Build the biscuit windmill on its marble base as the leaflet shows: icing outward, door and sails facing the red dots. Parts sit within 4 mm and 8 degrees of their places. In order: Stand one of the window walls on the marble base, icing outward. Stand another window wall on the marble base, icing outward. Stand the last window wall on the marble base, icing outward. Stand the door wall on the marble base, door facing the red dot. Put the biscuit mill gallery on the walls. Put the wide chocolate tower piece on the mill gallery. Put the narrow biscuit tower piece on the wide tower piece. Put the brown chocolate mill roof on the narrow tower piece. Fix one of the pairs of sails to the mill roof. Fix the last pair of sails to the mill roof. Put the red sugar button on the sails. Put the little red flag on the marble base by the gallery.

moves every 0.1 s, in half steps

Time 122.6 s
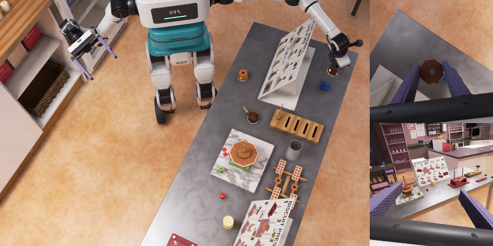C562 R386832493564516425424526441128e357884583 L655896524524596517525511404051e598821576

L442470401499548516500
L439472403499550516500
L435472406497550516500
L430470407495552515500
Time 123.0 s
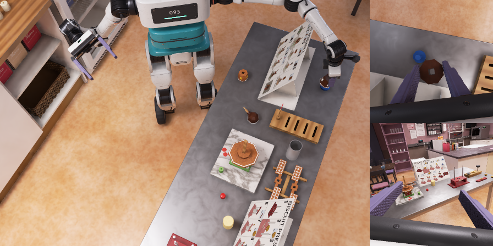C562 R386832493564516425424526441128e357884583 L641890502517598507485509402051e596819566

L427468412495554513500e487480458
L422470415495556511500
L419470419494556511500
L417470422492556510500
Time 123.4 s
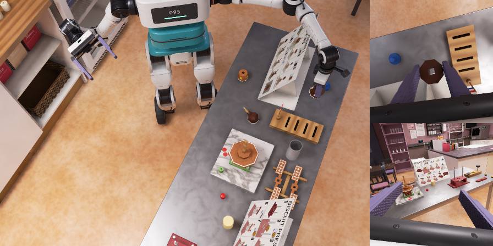C562 R386832493564516425424526441128e357884583 L623883483509600497444503417051e593816557

L414468424490558508500
L412468425488558508500
L411468429489556506500
L409468431487554503500
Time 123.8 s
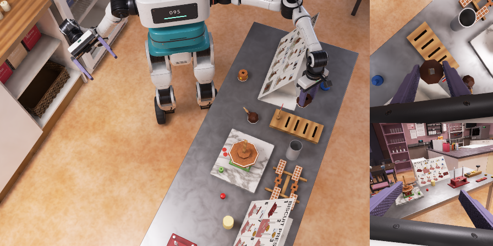C562 R386832493564516425424526441128e357884583 L604876467501599487414494449051e590814550

L406468434485554503500
L403468440485554503500
L401470446485552501500
L400470451486550499500
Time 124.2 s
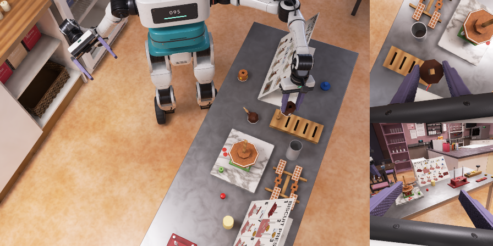C562 R386832493564516425424526441128e357884583 L582869454493597477401490489051e586813544

L395468455484546499500e483486476
L393468456484544499500
L395472456484542497500
L397476457484540497500
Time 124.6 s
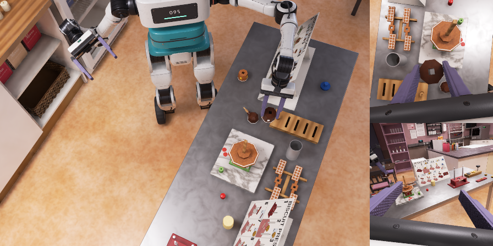C562 R386832493564516425424526441128e357884583 L558863443486594469403494524051e582810538

L400484451487536495500
L407494447487530495500
L431510450490522498500
L461518461494514499500
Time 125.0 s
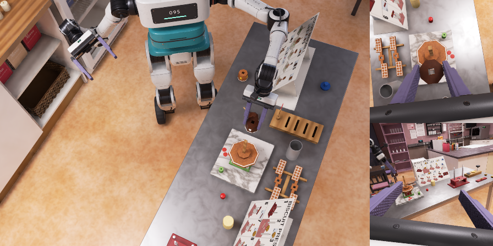C562 R386832493564516425424526441128e357884583 L541863432483592465410499544051e573810529

L483514476
L494506489
hold
L500500500498500502500
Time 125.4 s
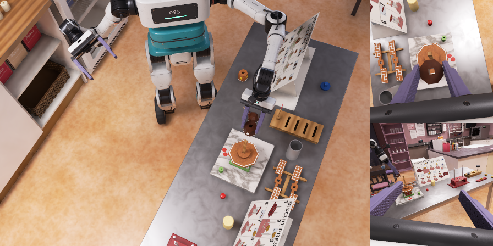C562 R386832493564516425424526441128e357884583 L539864430482592465411500545051e570811526

hold
hold
L492498482
L483496464
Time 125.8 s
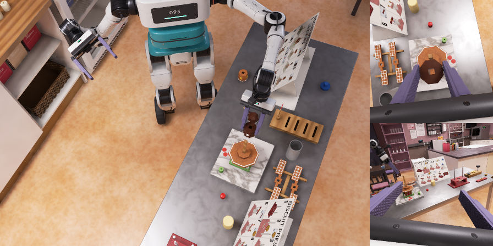C562 R387832494564516425424526441128e357884583 L539864428482591464411500545051e569812525

L479496456498500500500
L481498457
L486504468
L492508482498500500500
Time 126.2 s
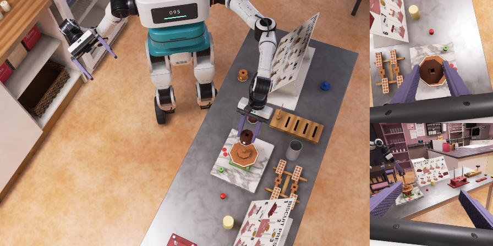C562 R386832493564516425424526441128e357884583 L534865419481591464411500545051e558812518

L498504491
L500500498
hold
hold
L500500500
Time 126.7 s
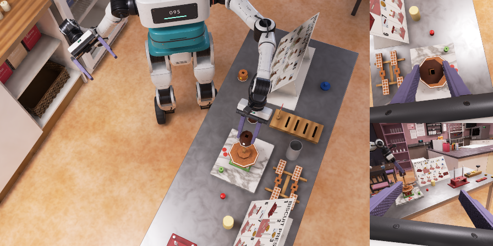C562 R386832493564516425424526441128e357884583 L534865419482591463411500545051e558812518

L500502500
L500506500
L500510500
L500510500
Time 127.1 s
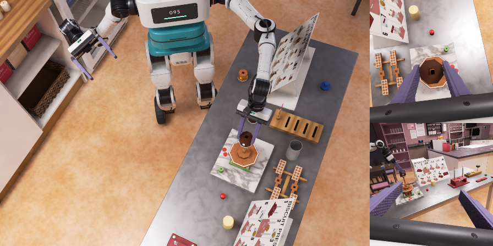C562 R386832493564516425424526441128e357884583 L534867419482591463411500545051e558813518

L500510500
L502510500
hold
hold
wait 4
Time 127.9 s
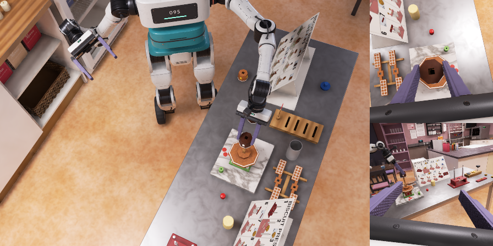C562 R386832493564516425424526441128e357884583 L534868419481591463411500545051e558814518

hold
L502522500
L502544500
L502556498
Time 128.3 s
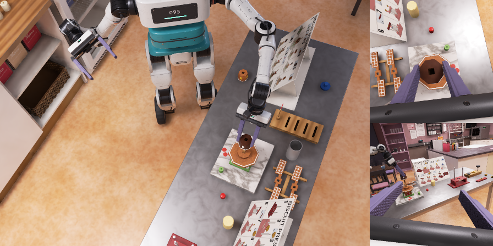C562 R386832493564516425424526441128e357884583 L534874419481591463411500545051e559816518

L502556498
L502558498
L502558498
L502556498500500500497
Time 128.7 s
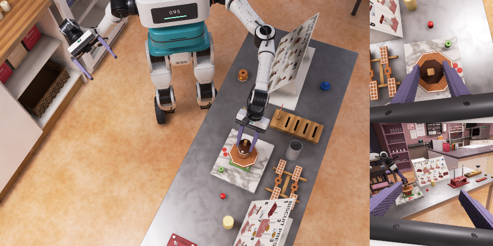C562 R386832493564516425424526441128e357884583 L534887419481591463411500545051e559822518

L502550498500500500509
L502536498
L502522498
L502510498498498498497
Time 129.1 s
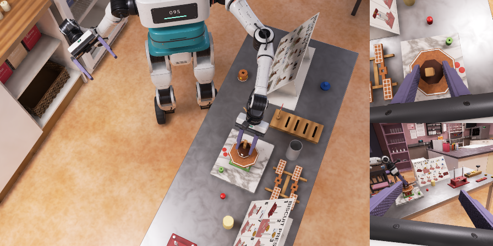C562 R386832493564516425424526441128e357884583 L534894419481591463411500545050e558826518

L502502498498500498509
L502498498500500500500
hold
hold
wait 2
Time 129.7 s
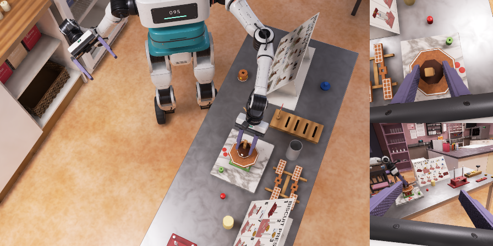C562 R386832493564516425424526441128e357884583 L534894419481591463411500545050e558827518

L502498498498500500518
hold
L498500500500500500500
hold
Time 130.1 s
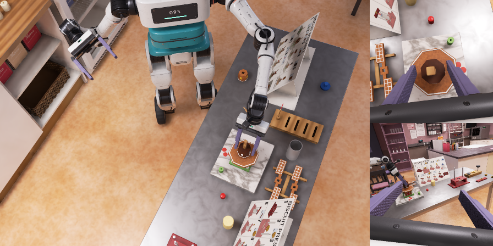C562 R387832493564516425424526441128e357884583 L535894419482591463411500545068e559826518

L501490506
L509472516
L510458527500504498500e535468518
L508454537499510494500
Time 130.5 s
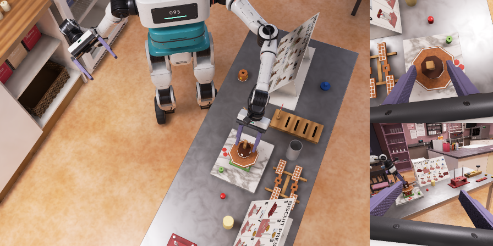C562 R387832493564516425424526441128e357884583 L536889422482591463411501546068e563823520

L491460549499524487500
L462474570499542477500
L440490577500552471500
L433500571500556471500
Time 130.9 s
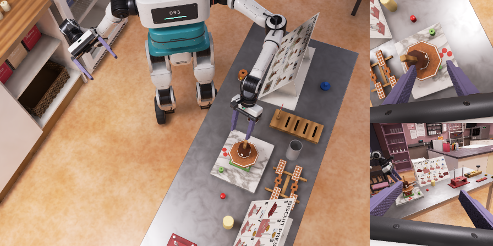C562 R387832493564516425424526441128e356884583 L529883436487593466429515569068e571816526

L434510565502558472500
L436514560504558472500
L441512557504558472500
L444512557504558472500
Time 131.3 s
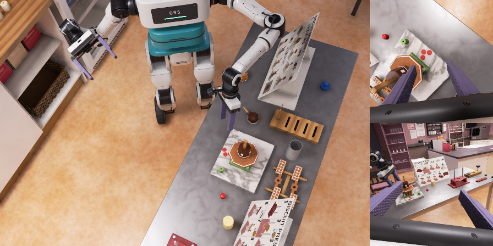C562 R386832493564516425424526441128e356884583 L515885449494596471470526592068e569814525

L448514558506558475500
L454514560508558475500
L460514561507560477500
L466514562509560477500
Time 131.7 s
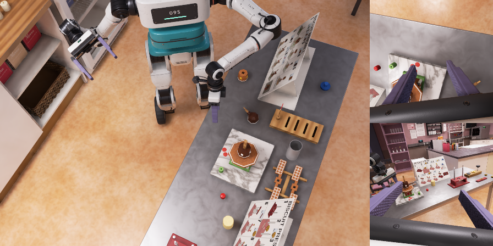C562 R386832493564516425424526441128e356884583 L504888463501597476519523595068e564812522

L475514566511558478500e482486490
L481514568511558478500e485486493
L489514569513558480500e491490496
L495516571514560481500
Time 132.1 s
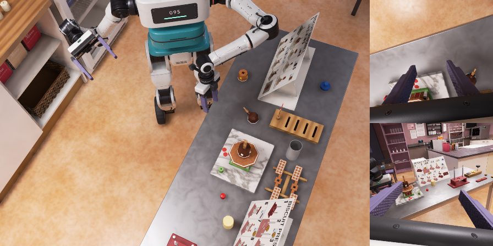C562 R386832493564516425424526441128e357884583 L499891478508598482563509577068e561810520

L499514569514560481500
L507516569516558481500
L514516569518558483503
L518514569518560483500
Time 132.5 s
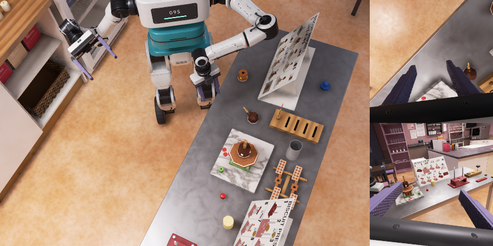C562 R386832493564516425424526441128e357884583 L501895493515598488591491541068e561809520

L524514567520558484500
L533514565521558486500
L540514562521558486500e518498510
L548512560521558486500e519492514
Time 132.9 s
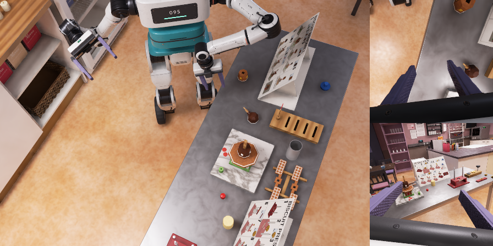C562 R386832493564516425424526441128e357884583 L507898508522597494597477494071e563809521

L553510557523558489500
L555510555525558489500
L560512554527558490500
L564512555527558490500
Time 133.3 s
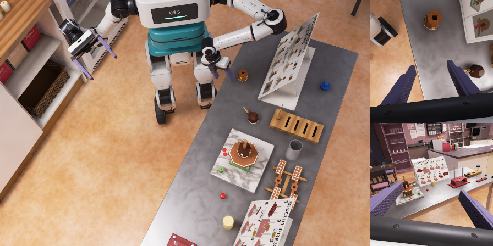C562 R386832493564516425424526441128e357884583 L520900520529596500582475448071e570809527

L568512554528558492500
L572514555528556492500
L577522558530556492500e545506545
L579532558530556494500e541510548
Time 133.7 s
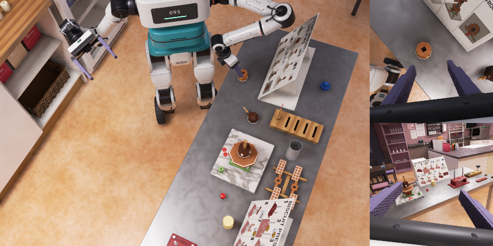C562 R386832493564516425424526441128e357884583 L534903531535594505554485417071e580811536

L565542547526548495500e531518535
L539548529519534496500e519540516
L517540514511520498500e507540506
L507518506504508499500e502522502
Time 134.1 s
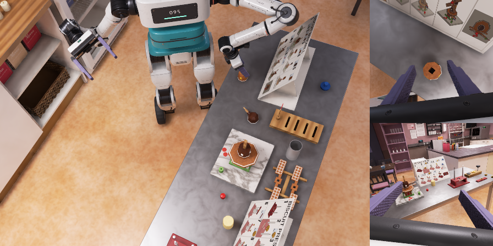C562 R386832493564516425424526441128e357884583 L546914540539591509523500403071e585817542

Le500504500
hold
hold
hold
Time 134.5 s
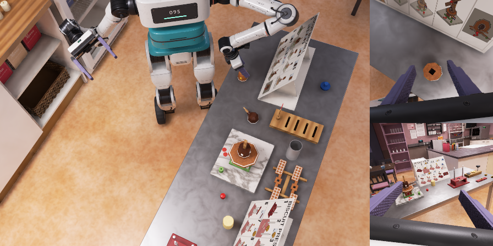C562 R386832493564516425424526441128e357884583 L546914541540591509523500403071e585818542

L498500500
hold
L498500500
hold
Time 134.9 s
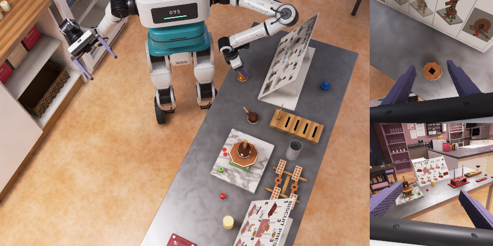C562 R386832493564516425424526441128e357884583 L546914541540591509523500403071e585818542

hold
L500520500500500500497
L502538500500500500496
L502540500
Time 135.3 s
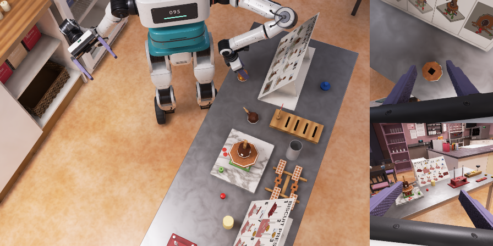C562 R386832493564516425424526441128e357884583 L546919541540591510523500403067e584820540

L500532500500502502497
L500518500
L500506500500500500497
hold
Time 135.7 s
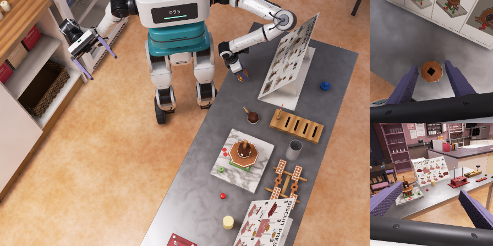C562 R386832493564516425424526441128e357884583 L546923541540591509522500402061e583823539

L500500500500500500497
hold
L500500500500500500497
hold
